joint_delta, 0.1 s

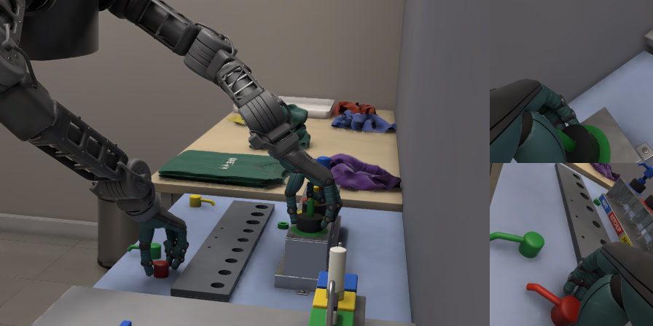R joints 45 66 -101 115 31 -19 17, 317 -191 22, 0 0 -100, 50 87 0, 43, tips 15 18 124, 24 76 125, 6 76 126, -10 40 66. L joints 61 -7 -87 55 26 -66 75, 599 -133 126, 0 0 -100, -100 1 0, 42, tips 15 -17 124, 25 -74 125, 7 -74 125, -10 -41 58. Torso joints 460. Base. Camera 712 -1510 559, -17 96 -23, 98 19 4

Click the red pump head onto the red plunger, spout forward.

R500500500500501500500501t500499500i500500500m500500500r500500500 L501512499512510522466485t504456483i496523493m499522492r500499498 B500500500
